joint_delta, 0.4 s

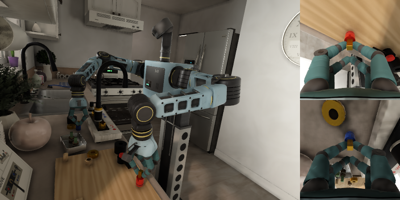R joints 103 20 -120 79 -64 58 52, 533 -51 53, 1 20 -98, -100 5 0, 6, tips 19 -11 130, 19 11 131, -19 5 128, -19 -6 128. L joints 98 77 -108 91 -80 89 -49, 418 431 66, -19 -10 -98, 47 -88 0, 6, tips 19 10 130, 19 -12 131, -19 -5 128, -19 5 128. Torso joints 753. Base. Camera 677 818 412, -54 -81 -24, -84 53 9

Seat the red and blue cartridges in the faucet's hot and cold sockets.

R540546504540511526491494t500514494i500477488m500484491r500515491 L525481528582527518685494t500486494i500522488m500515491r500485491
